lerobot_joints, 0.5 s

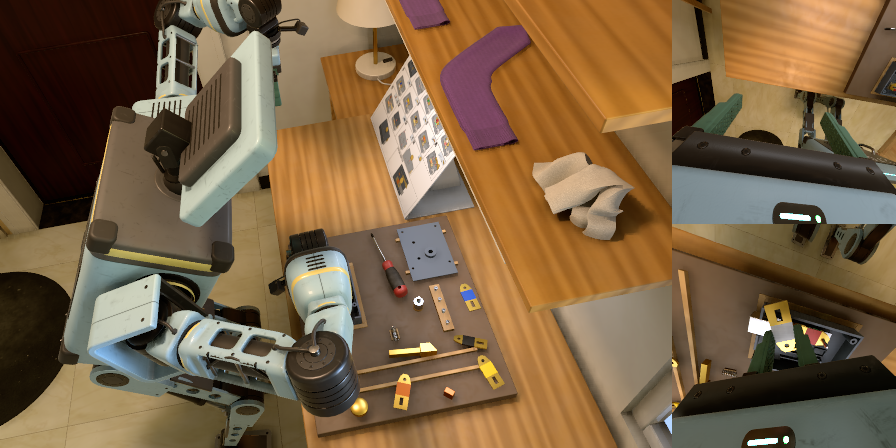R joints 139 34 -109 133 -84 74 63, 350 -118 82, 0 0 -100, -54 84 0, 27. L joints 28 111 40 122 129 -107 46, 316 364 324, 0 0 -100, 0 -100 0, 110. Torso joints 359. Base. Camera 383 -764 1152, 2 63 -78, 99 -13 -7
{"right_j1.pos": 139.4, "right_j2.pos": 33.8, "right_j3.pos": -109.2, "right_j4.pos": 133.3, "right_j5.pos": -83.7, "right_j6.pos": 73.5, "right_j7.pos": 63.1, "right_grip.pos": 25, "left_j1.pos": 28.4, "left_j2.pos": 110.7, "left_j3.pos": 39.8, "left_j4.pos": 122.3, "left_j5.pos": 129.1, "left_j6.pos": -107.1, "left_j7.pos": 46.2, "left_grip.pos": 100, "t1.pos": 358.7, "forward.pos": 0.0, "left.pos": 0.0, "turn_left.pos": 0.0}

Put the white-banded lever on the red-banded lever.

{"right_j1.pos": 137.1, "right_j2.pos": 26.3, "right_j3.pos": -106.3, "right_j4.pos": 128.6, "right_j5.pos": -83.2, "right_j6.pos": 74.2, "right_j7.pos": 22.0, "right_grip.pos": 20, "left_j1.pos": 28.5, "left_j2.pos": 110.7, "left_j3.pos": 39.8, "left_j4.pos": 122.3, "left_j5.pos": 129.1, "left_j6.pos": -107.1, "left_j7.pos": 46.3, "left_grip.pos": 100, "t1.pos": 358.5, "forward.pos": 0.0, "left.pos": 0.0, "turn_left.pos": 0.0}
